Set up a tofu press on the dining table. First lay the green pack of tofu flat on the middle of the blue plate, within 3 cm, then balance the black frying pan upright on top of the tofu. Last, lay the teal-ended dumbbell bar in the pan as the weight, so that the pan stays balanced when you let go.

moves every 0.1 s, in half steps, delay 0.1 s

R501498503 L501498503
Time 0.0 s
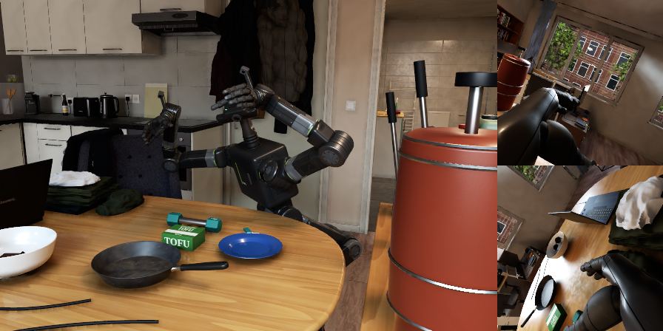C512 R407553671538520410412538472096t515488623i521606624m504606625r487607622l472604602e404602761 L480515554418530450463538584096t515512623i521394624m504394625r487393622l472396602e574555586

R503490504e504490506 L505490504
R506474505499500502500e511468519 L508474506499500502500e504482500
R510454507e519446529 L514454509e509462500
R510440507e525432532 L512442508499500502500e510444502
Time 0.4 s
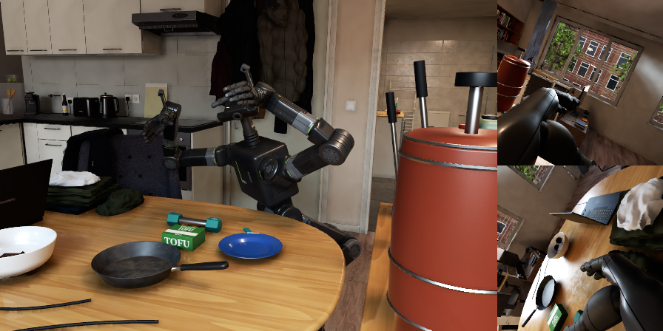C512 R407550671538520410412537471096t515488623i521606624m504606625r487607622l472604602e405599762 L480512555418529450462538584096t515512623i521394624m504394625r487393622l472396602e574553586

R505436504499500502500e526426525 L508434506e509430509
R501442503e524434520 L501442503e509432509
R497452501e521444517 L497450501e508438506
R497458501e520448514 L496456500e508442506
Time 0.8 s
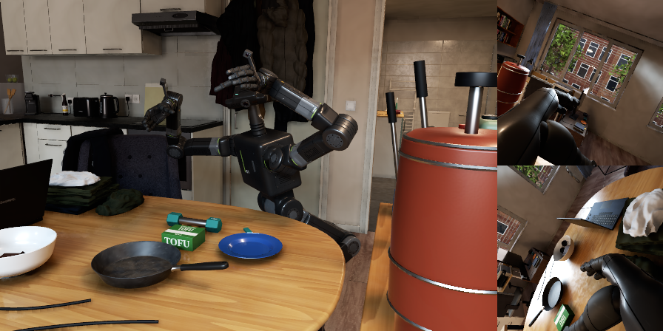C512 R408538672538520409411536471096t515488623i521606624m504606625r487607622l472604602e410585767 L482501556418529450462538584096t515512623i521394624m504394625r487393622l472396602e576541587

R497462501e520452514 L497460501e507446503
R499462502501500498500e520452514 L499460502e507446503
R497462501e520452514 L497462501e506446501
R496470500e521456517 L494470499501500498500e504448500
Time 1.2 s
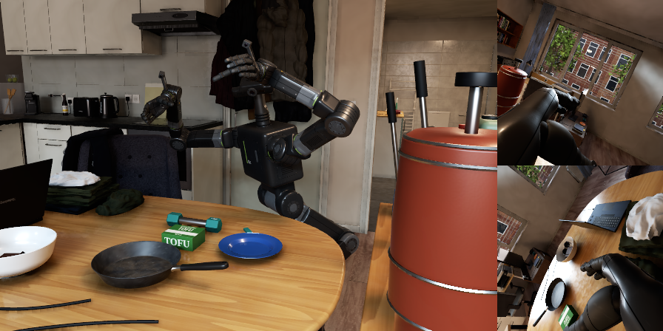C512 R408530671538520410412537471096t515488623i521606624m504606625r487607622l472604602e414576770 L481493555418529450462538584096t515512623i521394624m504394625r487393622l472396602e578530588

R496486500e516472514 L492484498e500468496
R496500500501502498500e508490511 L494498499
hold
hold
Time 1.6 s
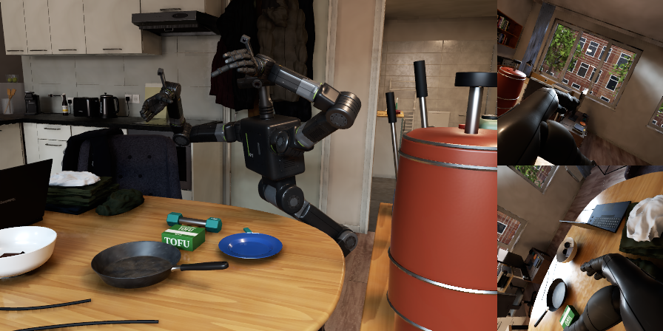C512 R407529671537520409412538472096t515488623i521606624m504606625r487607622l472604602e417570773 L480491555418530450463538584096t515512623i521394624m504394625r487393622l472396602e578523588

hold
hold
L496522503502504496500
L487552498506510492500
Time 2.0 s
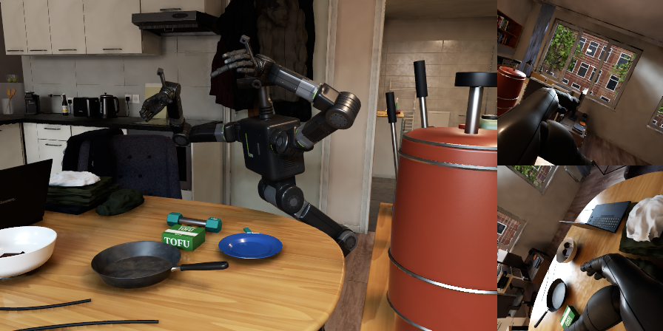C512 R407528671537520409412538472096t515488623i521606624m504606625r487607622l472604602e417569773 L480491554418530451463538585096t515512623i521394624m504394625r487393622l472396602e578524588

L477584493511514490500
L473598492512516488500
L471610491514518484500
L472610493514518484500
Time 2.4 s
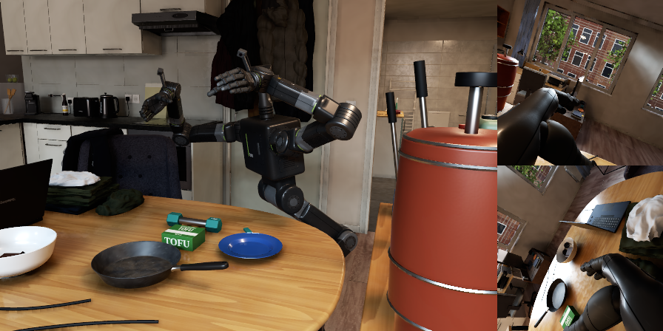C512 R407528671537520409412538472096t515488623i521606624m504606625r487607622l472604602e417569773 L475508553417539461474535590096t515512623i521394624m504394625r487393622l472396602e578532583

L473608496514518484500
L472608498512518484500
L472610498512518484500
L471610500512518484500
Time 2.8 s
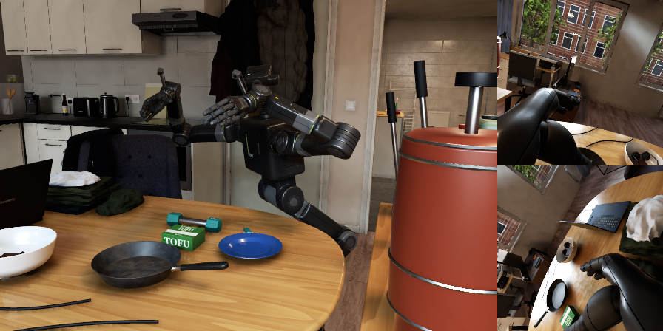C512 R407528671537520409412538472096t515488623i521606624m504606625r487607622l472604602e417569773 L469531552418551475489528595096t515512623i521394624m504394625r487393622l472396602e576547578

L472610502510518483500
L471608504510518483500
L472610507510518483500
L473610510510518483500
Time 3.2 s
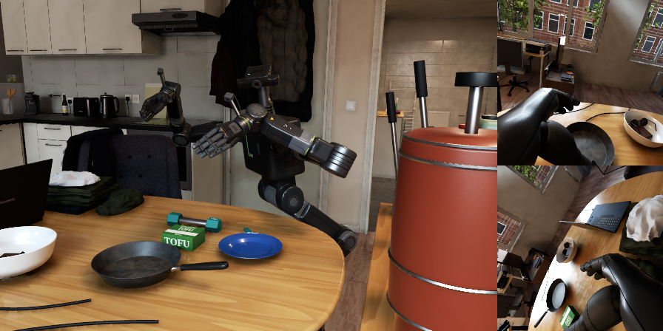C512 R407528671537520409412538472096t515488623i521606624m504606625r487607622l472604602e417569773 L464554553422562489503521598096t515512623i521394624m504394625r487393622l472396602e573562575

L474610512509518482500
L474608512509518482500e504502502
L474608512507518481500e498500499
L475608515507518481500e487528498
